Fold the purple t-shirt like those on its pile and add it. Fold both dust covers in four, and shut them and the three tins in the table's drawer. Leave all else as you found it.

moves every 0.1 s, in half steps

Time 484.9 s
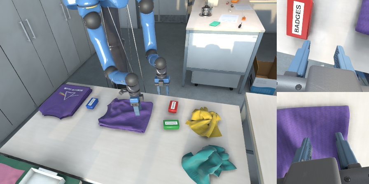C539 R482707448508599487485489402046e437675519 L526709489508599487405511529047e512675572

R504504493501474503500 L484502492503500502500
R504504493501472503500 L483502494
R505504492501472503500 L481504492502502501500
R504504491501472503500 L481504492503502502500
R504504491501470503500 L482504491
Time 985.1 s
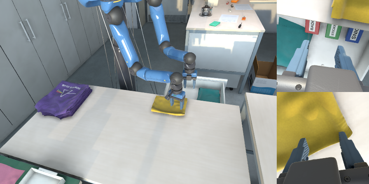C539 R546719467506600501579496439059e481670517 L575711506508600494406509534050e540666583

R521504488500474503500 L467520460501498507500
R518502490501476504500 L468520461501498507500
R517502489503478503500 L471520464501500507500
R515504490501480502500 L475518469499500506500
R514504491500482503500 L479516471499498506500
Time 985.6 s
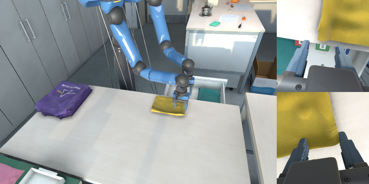C539 R551721464503600504592499460059e487666512 L566718495501600495405502533050e540661574

R512502496500482503500 L480514475
R510502497501486502500 L482510478500500503500
R506502498500492500500 L490506488500500503500
hold
hold
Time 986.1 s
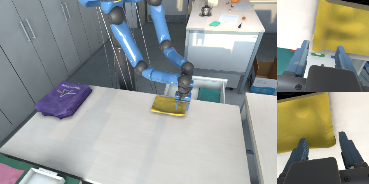C539 R553721463501600504595500468059e490665510 L563720491498600495405500532050e540658570

L500500503
hold
hold
R500502500501500502500 L499504496498500501500
R502504499503500503497 L498508494500500503503
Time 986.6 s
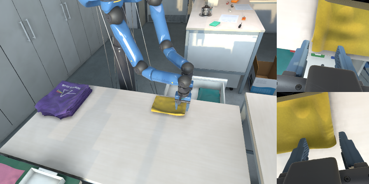C539 R553721463500600505595501468059e490665510 L563721491498600495405499532050e540658570

R503508500504500502500 L499510493501500504500
R503510500504500502500 L498512491499500506506
R502510499504500505500 L499514493499500506500
R502512499504500505500 L501514494499500506500
R501514502 L500516497
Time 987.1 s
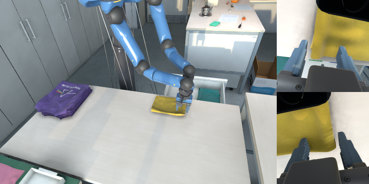C539 R554725463497600508595505468056e493662508 L563725489493600495405495532056e542656567

R501514502501502502500 L499516498
R501514502 L499516498500500503500
R502514499501500502500 L500514500
R500514500 L501512502
R500512500 L501512502
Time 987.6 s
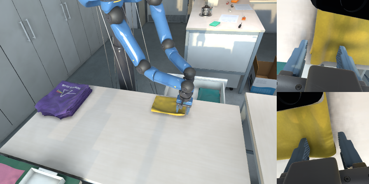C539 R554728463496599509594507468056e494661507 L563729489491600495406493532056e543655566

hold
hold
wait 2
L500500500
R500504500 L500502500
R500506500 L499504498
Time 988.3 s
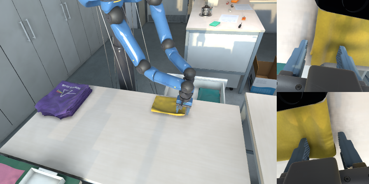C539 R554729463496599509594507468056e494661507 L563729489491599495406493532056e543654566

R498506501 L499506498
R498506501 L500506500
R498508501 L500504500
R500506500 L498504501
R501506502 L498506501
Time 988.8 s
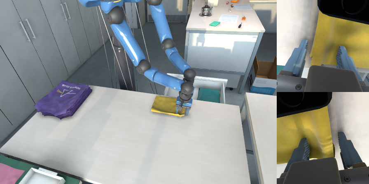C539 R554732463496599509594507468055e494661507 L563731489491599495406493532056e543654565

R501508502 L500506500
L499508498
R498508501
hold
R501510502501500502495 L500508500501500502495
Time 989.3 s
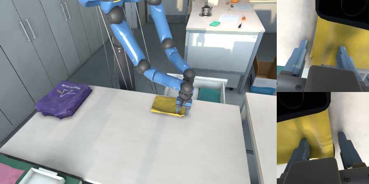C539 R554732463497600508594506467055e494661507 L563732489492600495405494532056e543653565

hold
R498508501
hold
R498508501503498503495 L500508500500500500494
hold
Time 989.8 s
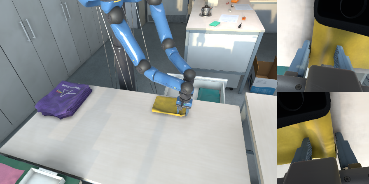C539 R554732463496600508594506468046e495661507 L563732489491600496405493532046e543653564

R498508501501500502492 L502508499500500500493
R501508502 L504508499
R503508500501500502495 L507508499499500498495
R503510500
R504510499503500500494 L506508498500500500493
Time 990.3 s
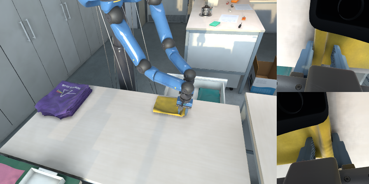C539 R554732463496600508594507468034e495661506 L563731488491600496405493532035e543652564

R504508499 L506508498
R504508499502500499494 L507510499500500500495
R506510498 L507508499
R506510498500500500495 L507508499499500498494
L507508499
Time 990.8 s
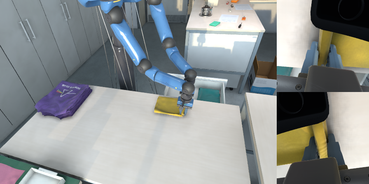C539 R555732462495599509594507468020e497660506 L564731488491599495405493532020e544652563

R506508498502500499492 L507508499500500500493
L507510499
R506510498500500500495 L506510501500500500495
L507508502
R506508498502500499494 L508508501502500499493
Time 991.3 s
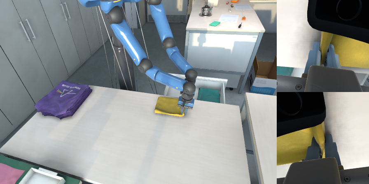C539 R556732462495599509594508468012e498659505 L565731488491599495405493532013e545651563

R506508498502500499494 L508510501502500499493
hold
R504508499 L507510502
R506508498 L507510502
L508510501
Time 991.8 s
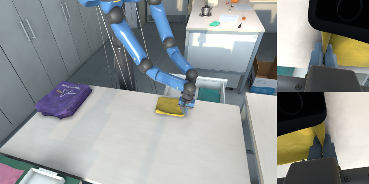C539 R557732462495599509594507468006e499658504 L566731487491599495405493532007e545650562

R506508498 L508510501
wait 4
R502510499
hold
R502508499
hold
hold
R499502498500500497500 L503502503500502497500
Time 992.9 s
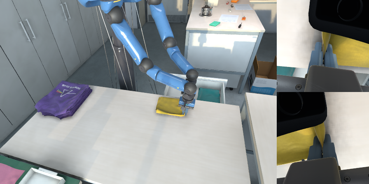C539 R558732462495599509594507468006e499658504 L566731487491599495405493532007e546650561

R497494500499498496500 L501496504499502496500
R496486501498498494500 L500488503498500494500
R496478501498500494500 L495480504499500493500
R491474502496500493500 L494476505499500493500
R491472502496500493500 L493474504496500493500
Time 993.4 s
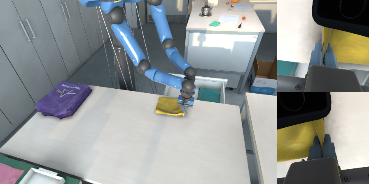C539 R557727462501600507595502468006e494662507 L566727488496600494405498532007e543655566

R493474504498500494500 L493474504498500491500
R494474502499500493500 L495474504499500493500
R496476501499500493500 L495476504498500494500
R496476501498500494500 L495478504498500494500
R494480502498500494500 L495482504499500496500
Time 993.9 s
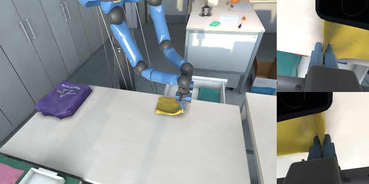C539 R555720463507600505595495468006e489665510 L564720488503600491405505532007e539658570

R496484501 L495486504499500496500
R497490500499500498500 L498492501
L500498500
hold
hold
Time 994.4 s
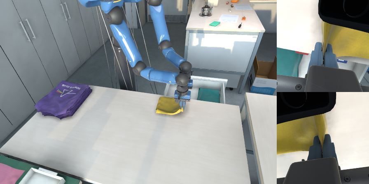C539 R554718463509599504595493468006e488666511 L563718489505599491406507532007e538659571

R496492501500500497500 L496490501500500497500
R491482502498500494500 L491482502499500496500
R487478503498500494500 L487478503498500494500
R487474503498500494500 L485476504498500491500
R487474503496500493500 L485474504498502491500
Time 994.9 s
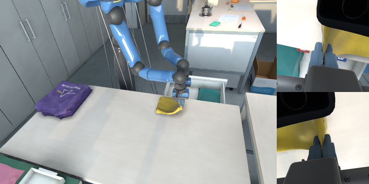C539 R552713463513599503594488468006e484668513 L561714489509599490406512532007e536661572

R490472503498500491500 L487472503496500493500
R488470504498500491500 L488472504498500491500
R488468504498500491500 L488470504498500491500
R488466504498500491500 L488466504498500491500
R489464506497500490500 L488464504497500490500
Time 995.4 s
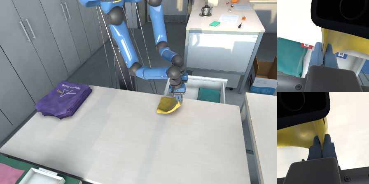C539 R549705464522598500593479469006e479670516 L557705490517598487407521532007e533663575

R492462506497500490500 L492462506497500490500
R494462508497500490500 L494460508497500490500
R496458508497500490500 L496458508497500490500
R496454508497502490500 L501454507497502490500
R498448510497502490500 L501448507496502488500
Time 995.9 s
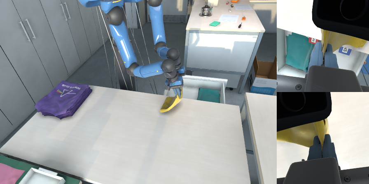C539 R547693466532595497590469469006e476672518 L556693492527595484410531531007e530664576

R499444508496502488500 L501444507496502488500
R500442510496502488500 L502444509498502488500
R499446511496502488500 L502446512498502488500
R500456513496502488500 L501454514496502488500
R503466516497502490500 L503464516496502488500
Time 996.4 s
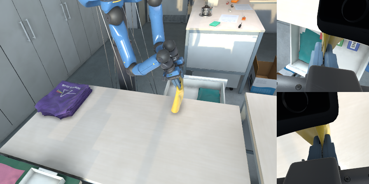C539 R547679469542590492585457469006e475672519 L556679495537591479415542532007e528664577

R506478521499502493500 L505478519498502491500
R509490526 L509490524
R518494532499500498500 L517494530
R525494537 L526494535
R531494542 L534494542499500498500
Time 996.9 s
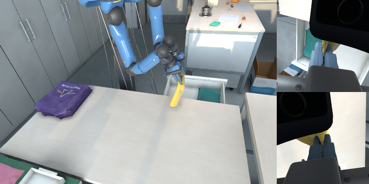C539 R551675477545589490583454469006e475672522 L560675502540589478417545532007e529667581

R539494545 L538494544
R544496547 L541496547
R545496549 L545496549
R545496549500500497500 L545498549
R545498549 L545498549
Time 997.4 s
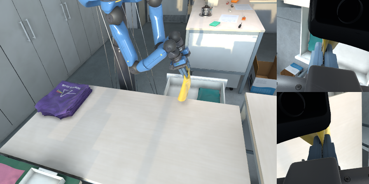C539 R563674490546588490583454469006e480672525 L572674515541589477417546532007e532670590

R542498546 L542498546
R538498544 L538500544
R536502541501498502500 L537500542
R536504541 L535504543500498500500
R536506541501498502500 L534508542501498502500
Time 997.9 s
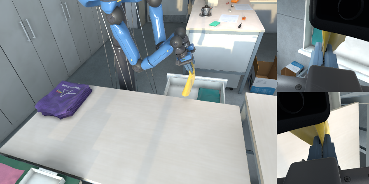C539 R574675502545589491583454469006e486670528 L583674527540589477417546531007e534672598

R536508541501498502500 L536510541503498503500
R534512539501498502500 L536510541
R534516539501498502500 L534514539501498502500
R536516538500498503500 L532516539501498502500
R533516535 L530516537501498502500
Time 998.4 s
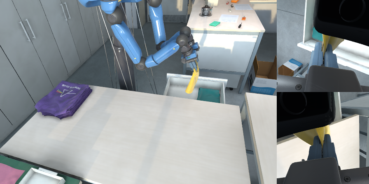C539 R584678513543590492585457470006e492668531 L593678539538590479415543531007e535674604

R531516534501500502500 L531518534501498502500
R528518531503498503500 L528520531501498502500
R526518528 L525520531501498502500
R523520528501500502500 L523520528
R520518525501500502500 L520520525501500502500
